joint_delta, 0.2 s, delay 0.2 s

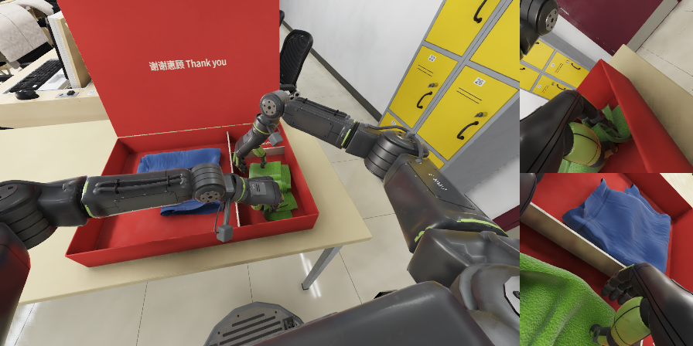R joints 72 32 -72 77 89 -74 -39, 537 -126 38, -3 -20 -98, 17 96 -20, 44, tips 15 17 124, 21 76 125, 4 77 125, -13 77 122, -27 79 109. L joints 79 18 -98 105 72 -32 -10, 377 -132 33, 19 -21 -96, 15 97 -19, 5, tips 14 -32 125, 22 -51 126, 5 -53 126, -12 -48 122, -27 -52 108. Torso joints 336. Base. Head -16 49. Camera 98 -23 522, 63 -18 -75, -28 -96 0

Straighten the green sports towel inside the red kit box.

R493499500497496506496499t500500500i500500500m500501500r500501500l500500500 L500499499499500498501495t506458479i497522489m500513493r501505498l500500500 B500500500
